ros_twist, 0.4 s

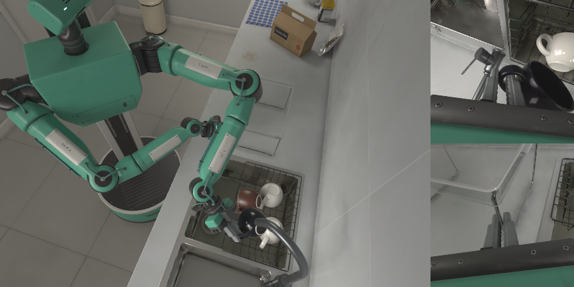R 394 449 901, 27 84 -47, 95 -30 0, 5. L 776 238 926, 77 26 -58, -50 82 -29, 13. Camera 929 58 1840, -48 26 -84, 47 88 1

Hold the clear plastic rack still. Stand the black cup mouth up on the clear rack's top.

right_twist: {linear: {x: 0.000, y: 0.000, z: 0.000}, angular: {x: 0.00, y: 0.00, z: 0.00}}
right_gripper: {position: 0.000}
left_twist: {linear: {x: -0.079, y: 0.097, z: 0.221}, angular: {x: -0.84, y: -0.11, z: 0.37}}
left_gripper: {position: 0.000}
